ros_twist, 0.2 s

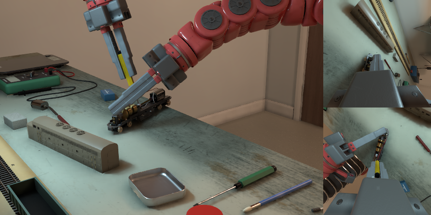R 589 -249 945, -15 31 -94, 56 -76 -33, 10. L 654 -185 899, 79 -22 -57, 43 -45 78, 0. Camera 991 447 1140, -54 -78 -32, -82 58 -3

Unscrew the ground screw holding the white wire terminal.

right_twist: {linear: {x: 0.002, y: 0.003, z: 0.000}, angular: {x: 0.06, y: -0.13, z: 0.47}}
right_gripper: {position: 0.001}
left_twist: {linear: {x: 0.000, y: 0.000, z: 0.000}, angular: {x: 0.00, y: 0.00, z: 0.00}}
left_gripper: {position: 0.000}
